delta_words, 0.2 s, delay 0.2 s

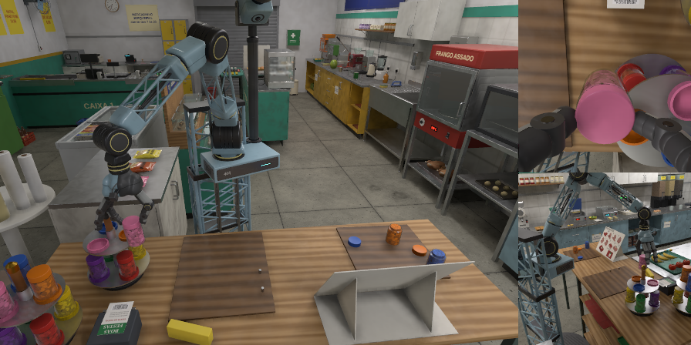R -423 584 831, 0 100 0, -100 0 -6, 47, tips 0 -36 175, 30 94 177, 0 34 178, -30 94 176. Base. Camera 899, 0 45 89, 100 0 0

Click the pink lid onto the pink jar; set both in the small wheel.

R left 117 up 26 away 13 tipaway 0 close 15t500514497i500500500m500479494r500500500
